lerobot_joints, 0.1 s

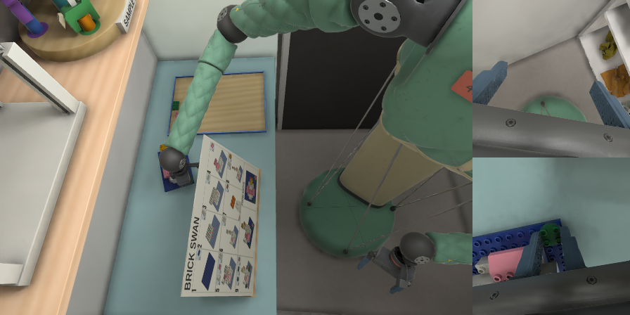R joints -14 57 -10 98 52 -73 -132, 498 -617 25, -1 -1 -100, 57 82 -1, 24. L joints -17 36 -46 121 -16 -66 61, 362 144 -12, 50 0 -86, 0 -100 0, 110. Torso joints 916. Base. Camera 595 -147 1049, -26 -33 -91, -62 77 -11
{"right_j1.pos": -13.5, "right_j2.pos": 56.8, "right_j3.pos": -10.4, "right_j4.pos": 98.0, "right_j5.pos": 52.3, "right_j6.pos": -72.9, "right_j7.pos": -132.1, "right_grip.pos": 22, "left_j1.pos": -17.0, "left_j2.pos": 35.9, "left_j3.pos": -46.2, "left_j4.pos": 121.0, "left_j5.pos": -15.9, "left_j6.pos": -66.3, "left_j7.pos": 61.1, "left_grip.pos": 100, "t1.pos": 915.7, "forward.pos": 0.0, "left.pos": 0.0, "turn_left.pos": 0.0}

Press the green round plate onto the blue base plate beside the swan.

{"right_j1.pos": -13.8, "right_j2.pos": 57.2, "right_j3.pos": -10.2, "right_j4.pos": 98.4, "right_j5.pos": 52.7, "right_j6.pos": -73.1, "right_j7.pos": -131.9, "right_grip.pos": 0, "left_j1.pos": -17.0, "left_j2.pos": 36.0, "left_j3.pos": -46.1, "left_j4.pos": 121.1, "left_j5.pos": -15.9, "left_j6.pos": -66.3, "left_j7.pos": 61.1, "left_grip.pos": 100, "t1.pos": 915.5, "forward.pos": 0.0, "left.pos": 0.0, "turn_left.pos": 0.0}
